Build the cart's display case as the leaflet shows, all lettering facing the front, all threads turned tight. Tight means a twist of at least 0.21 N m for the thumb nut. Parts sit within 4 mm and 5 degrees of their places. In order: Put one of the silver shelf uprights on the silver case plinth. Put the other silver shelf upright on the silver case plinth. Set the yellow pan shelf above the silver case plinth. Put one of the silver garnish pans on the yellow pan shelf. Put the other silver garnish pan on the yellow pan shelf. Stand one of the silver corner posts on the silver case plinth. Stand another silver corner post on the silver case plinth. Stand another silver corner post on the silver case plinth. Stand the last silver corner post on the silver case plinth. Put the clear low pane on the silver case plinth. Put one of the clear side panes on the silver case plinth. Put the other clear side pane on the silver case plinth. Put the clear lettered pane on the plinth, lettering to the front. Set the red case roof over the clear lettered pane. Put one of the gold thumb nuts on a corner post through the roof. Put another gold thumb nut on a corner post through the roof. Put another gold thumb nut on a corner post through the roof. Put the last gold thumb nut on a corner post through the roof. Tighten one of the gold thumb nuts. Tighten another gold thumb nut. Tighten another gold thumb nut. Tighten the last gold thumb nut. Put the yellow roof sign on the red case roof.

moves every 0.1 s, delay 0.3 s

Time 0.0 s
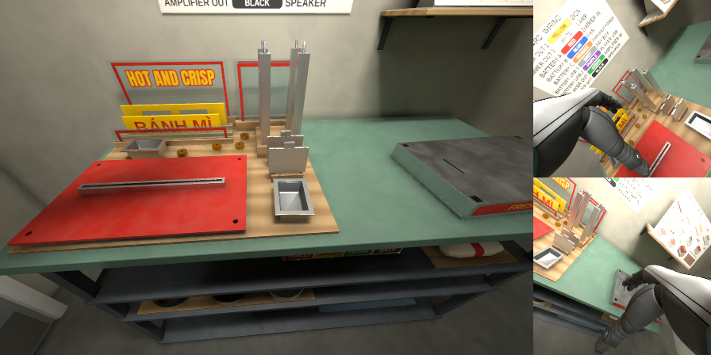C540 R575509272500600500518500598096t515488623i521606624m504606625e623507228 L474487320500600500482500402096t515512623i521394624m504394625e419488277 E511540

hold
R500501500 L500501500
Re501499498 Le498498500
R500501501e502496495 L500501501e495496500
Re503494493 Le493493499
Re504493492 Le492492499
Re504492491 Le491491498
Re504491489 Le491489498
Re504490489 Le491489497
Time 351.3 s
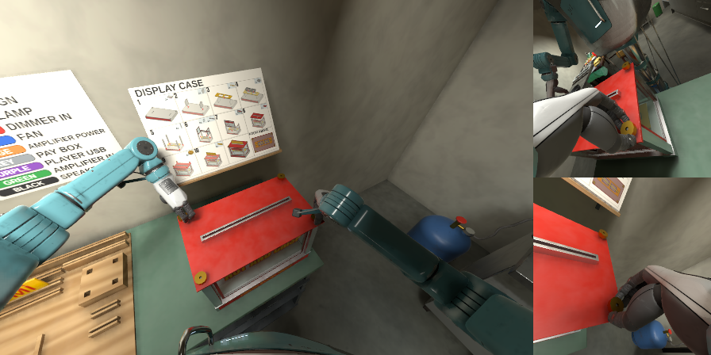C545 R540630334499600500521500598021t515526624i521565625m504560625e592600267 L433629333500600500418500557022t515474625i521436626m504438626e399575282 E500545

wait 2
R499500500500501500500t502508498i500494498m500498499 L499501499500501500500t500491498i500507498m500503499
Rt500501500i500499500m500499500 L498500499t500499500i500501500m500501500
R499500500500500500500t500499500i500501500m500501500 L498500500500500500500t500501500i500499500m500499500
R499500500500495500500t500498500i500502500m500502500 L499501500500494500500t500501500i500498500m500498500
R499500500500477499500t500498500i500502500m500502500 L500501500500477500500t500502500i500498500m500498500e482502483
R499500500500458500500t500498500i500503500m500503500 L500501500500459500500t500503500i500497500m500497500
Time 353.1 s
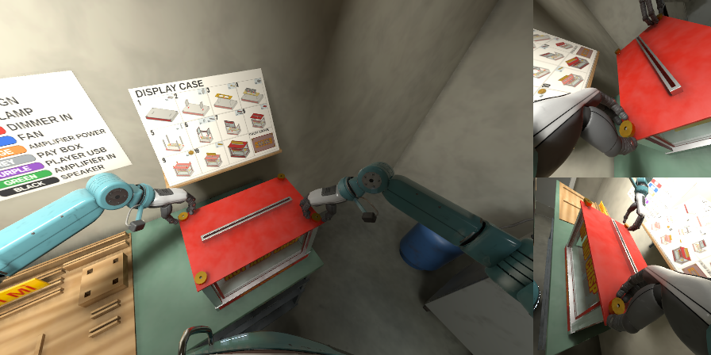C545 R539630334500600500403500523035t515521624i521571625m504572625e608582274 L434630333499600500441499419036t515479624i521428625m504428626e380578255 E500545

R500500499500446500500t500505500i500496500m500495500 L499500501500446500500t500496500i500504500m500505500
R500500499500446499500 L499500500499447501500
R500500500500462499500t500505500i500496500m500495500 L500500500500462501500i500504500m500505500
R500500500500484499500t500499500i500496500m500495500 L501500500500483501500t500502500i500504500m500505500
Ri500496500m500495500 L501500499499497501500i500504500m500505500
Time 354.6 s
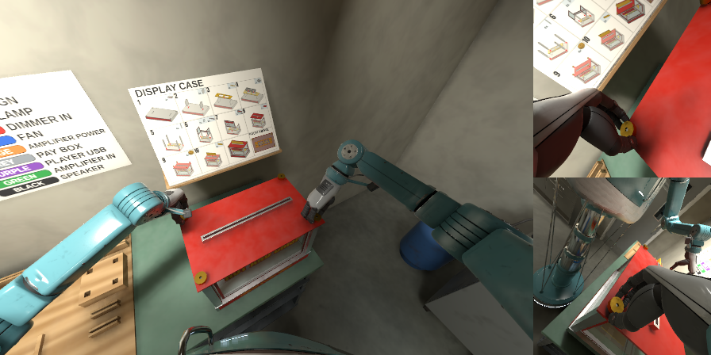C545 R539630334501600500410501456022t513526624i521566625m504560625e591578289 L433630333499600500507500400023t516476624i521436626m504439625e392594253 E500545

R500499499500550501500t503512497i500491498 L500499499500550499500e489470520
R499499499501549501500e510516474 L499499500500549500500i499509497
R499500499501550501500 L498499500500550500500
R499500499501552501500e490525482 L499500499500552499500
R499499499500553500500 L499499499500553499500
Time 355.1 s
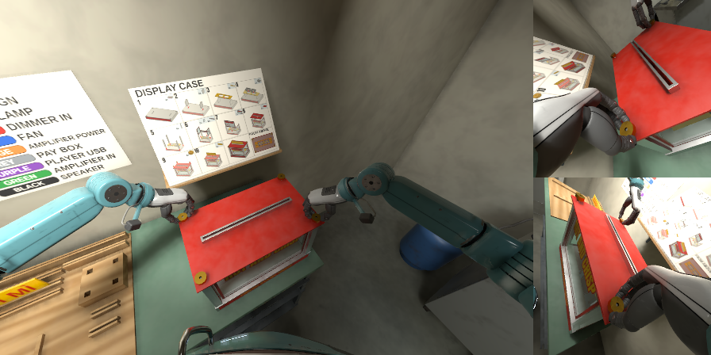C545 R539630334501600499411501546021t514527624i521566625m504560624e608582273 L433630333499600500423499436022t515476624i522437625m504440625e380578255 E500545

R499499499500554500500 L499499500500554500500
R499500500501555500500 L499499500500554500500
R498499500501547500500 L499499500500546500500
R498499499501527500500t504512497i499491497m501497499 L499499500500526501500
Rt503508499i499495499m500498500 L500499500500509501500t499493499i500505499m500503499
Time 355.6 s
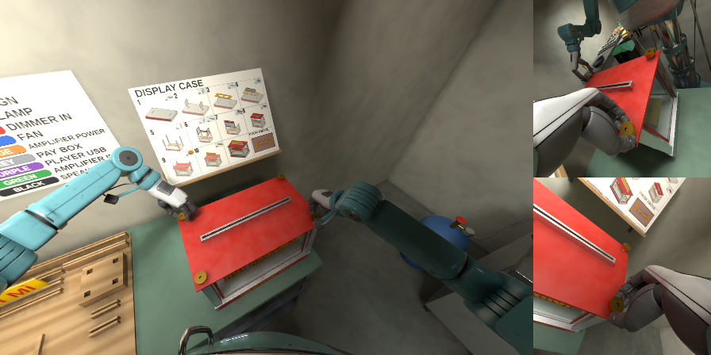C545 R540630334500600499487501599020t514527624i522565625m504560624e602595265 L433630333500600500404500527022t515476624i521437625m504440625e391577273 E500545

Rt500501500i500499500m500499500 L500499499500500501500t500499500i500501500m500501500
R499499500500490499500t500499500i500501500m500501500 L500499500500490500500t500501500i500499500m500499500
R499500500500471499500t500498500i500501500m500501500 L500500500500471500500t500501500i500498500m500498500e478503479
R499500500500455500500t500498500i500502500m500502500 L500500500500455500500t500502500i500498500m500498500
R499500499499448501500t500498500i500503500m500503500 L500500499500447500500t500502500i500497500m500497500
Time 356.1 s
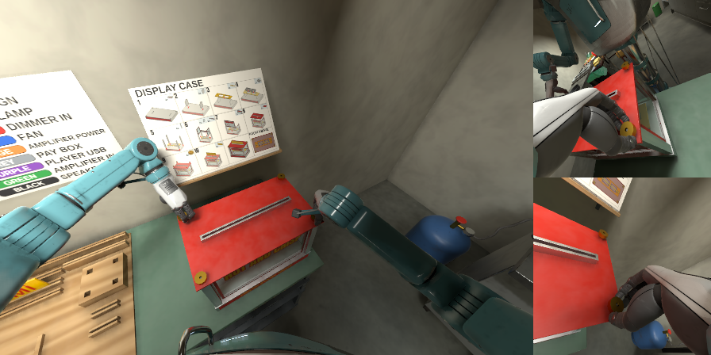C545 R540630334500600500519500598022t514526624i521566626m503560625e591601266 L433630333500600500417500555024t515477624i521437626m503439625e399575282 E500545

R499499499499447501500t500496500i500505500m500510500 L500500500501446500500t500504500i500494500m500492500
R499499501500448501500t501496500i500503500m500512500 L499500501501447500500t500502500i500494500m501490500
R500500501500449501500t501498500m501511500 L500500501501448499500t501500500m501493500
R501500501500450500500t501500500m501503500 L501500500500450499500t500498500e488505472
R500500500500450500500 L502500500500451499500e503523474
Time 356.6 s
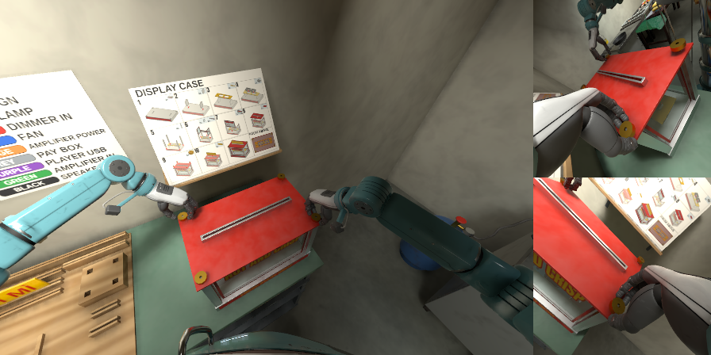C545 R539630334501600500439501579031t514522624i522571626m503567625e607590266 L433630333499600500403499474033t515480624i521431625m503433625e386577266 E500545

R499500500500448501500 L501500500500449499500e513533479
R499499500500447501500 L499500501501446500500
R498499499500446500500m500499500 L499500501501445501500
R499500499500446500500t500503500i500496500m500498500 L499500501500446500500t500497500i500503500m500503500
R500500499500446500500t500505500i500494500m500495500 L499500501500446500500t500495500i500506500m500505500
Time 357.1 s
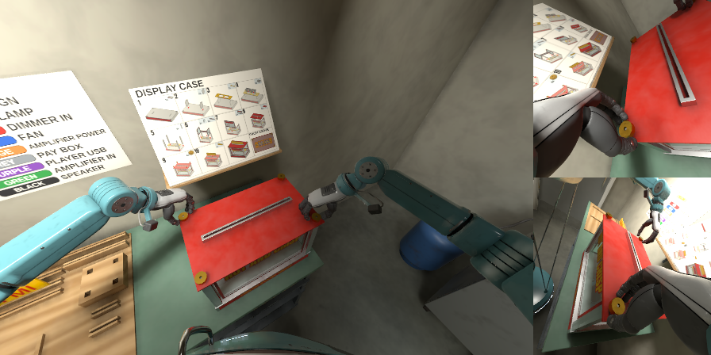C545 R539631334500600500400500497035t515521624i522571626m504573625e604582278 L433630333500600499463499407036t515479624i521428626m504428625e383584252 E500545

R500500499500449499500 L500501500500449501500m500505500
R499500500500468499500t500499500i500494500m500495500 L501500499500468501500t500499500i500506500m500505500
R499500500i500494500m500495500 Lt500502500i500506500m500505500
R500500499500500499500i499499499m500495500 Li500501500m500505500
Rm500495500 L500501500499502500500m500505500
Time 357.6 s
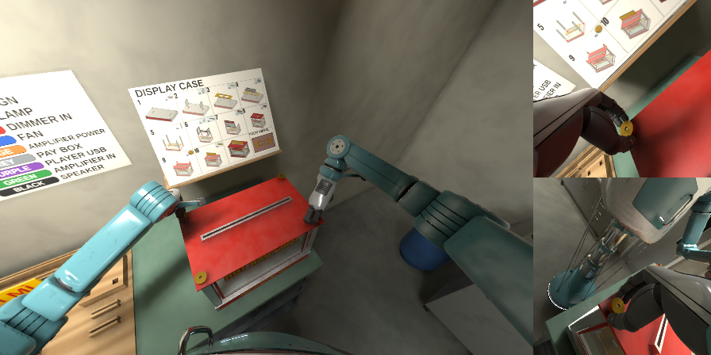C545 R539630333499600500443499418028t515525624i522566626m504568625e584576294 L433630333500600501554500416027t515475624i521433626m504433625e401600255 E500545

Rm500495500 L500501500499501500500m500505500
R500500501500503500500m500495500 L500501500500503500500t501497500i500504499m500501499
R500500500501521500500i500501500m500495500 L501501500500521500500t501493499i500507499m500501499
R500501500501540500500t501505500i500499500m500500499 L501500499499541500500
R501500500500551500500t501509499i500496500m500500499 L501500498500551500500t500492498i500506498m500502499
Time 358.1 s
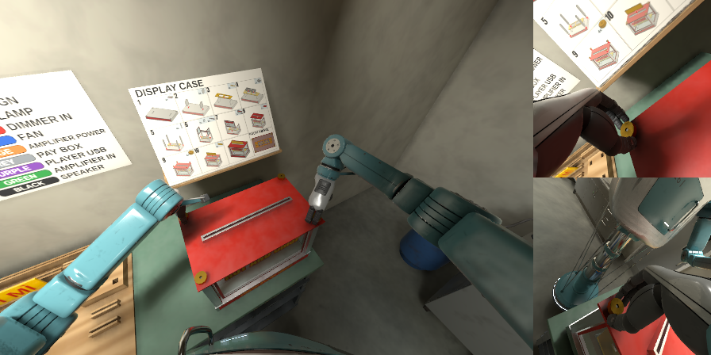C545 R539630333500600499445499417026t515522624i521565625m504561625e581575295 L433630333500600500556500417026t515478624i521435626m504439626e403601257 E500545

R501500501499554500500t501511498i500494499m500498498e541512468 L501500499500553500500t499491498i499507498m500503499
R501500500500553500500t501510497i500494498m500496498 L500500499500553500500t499490498
R500500500500552501500t502512497i500492497m500495498 L500500499500552499500t499488497i499509497m500504498
R500500499500551501500t503512497 L500500499500551499500t500487497i500510497e483469513
R500499499500550501500t503513497i499491497m500495498 L499500499500550499500e491471521
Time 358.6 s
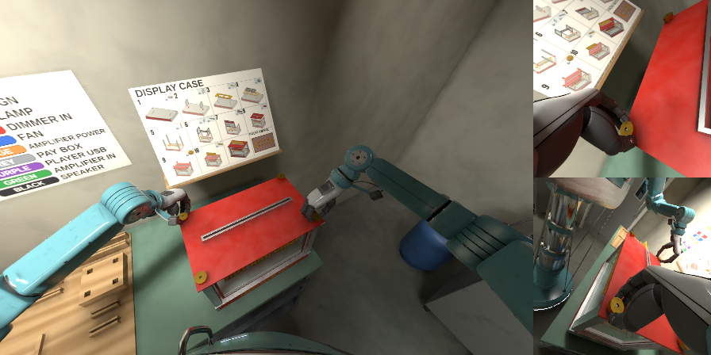C545 R539630334501600500402501480022t514526624i521565625m504560625e597581284 L433630333499600500481499402023t516476624i521437626m504439625e388591251 E500545

R500499499501550501500i499491498 L498500500499550499500t500487497
R500500499501551501500 L498500500500550500500
R500500499500552500500 L500500499500552500500
R499499500500553500500 L500500499500554500500
R499500500501555500500 L499500500500554500500
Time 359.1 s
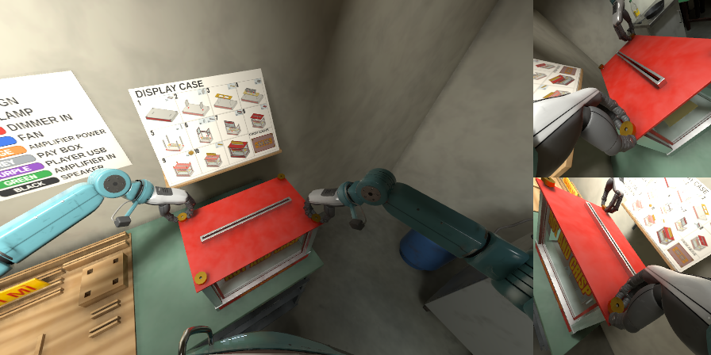C545 R539631334500600500425501566021t514526624i521564625m504559624e609584270 L433630333499600500410499456022t515475624i522437625m504439625e381578258 E500545

R499500500501555500500 L499500500500554500500
R499499499501541500500 L499499500500540500500
R499499499501520500500 L500499500500519501500
L500499500500505501500t500490498i499508497m500503499
Rt504513497m500496499 Lt499492499i499507498m500502500
